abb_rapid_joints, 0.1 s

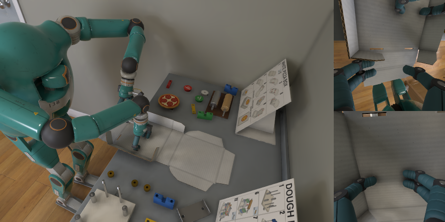R joints 91 23 -74 71 78 -82 -21, 515 27 7, 1 3 -100, 5 100 3, 52, tips 0 -34 132, 12 35 135, -12 36 135. L joints 77 68 -69 125 -94 62 -19, 380 112 62, 0 -36 -93, -2 -93 36, 55, tips 0 36 134, 12 -37 135, -12 -35 135. Torso joints 451. Base. Camera 790 -546 798, -21 70 -68, 94 34 7
T_ROB_R: MoveAbsJ [90.9,23.1,-74.2,71.0,78.4,-81.6,-20.8], vmax, fine, tool0;
T_ROB_R: g_MoveTo 52.4;
T_ROB_R: Set_thumb [0.0,-34.3,132.4];
T_ROB_R: Set_index [11.5,34.7,135.0];
T_ROB_R: Set_middle [-11.5,35.5,135.1];
T_ROB_L: MoveAbsJ [77.3,68.5,-69.2,125.3,-94.4,61.9,-18.8], vmax, fine, tool0;
T_ROB_L: g_MoveTo 55.2;
T_ROB_L: Set_thumb [0.0,36.3,133.9];
T_ROB_L: Set_index [11.5,-37.5,135.1];
T_ROB_L: Set_middle [-11.5,-34.5,135.2];
Set_torso [450.5];
Set_base [0.0,0.0,0.0];

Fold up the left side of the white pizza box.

T_ROB_R: MoveAbsJ [90.8,22.0,-75.0,69.6,78.0,-81.6,-20.8], vmax, fine, tool0;
T_ROB_R: g_MoveTo 64.2;
T_ROB_R: Set_thumb [0.0,-37.3,134.4];
T_ROB_R: Set_index [11.5,44.6,138.0];
T_ROB_R: Set_middle [-11.5,43.4,137.6];
T_ROB_L: MoveAbsJ [78.5,66.8,-68.6,121.7,-92.6,62.8,-21.0], vmax, fine, tool0;
T_ROB_L: g_MoveTo 54.0;
T_ROB_L: Set_thumb [0.0,36.7,133.8];
T_ROB_L: Set_index [11.5,-33.5,134.1];
T_ROB_L: Set_middle [-11.5,-34.1,135.2];
Set_base [-0.2,-0.1,0.0];
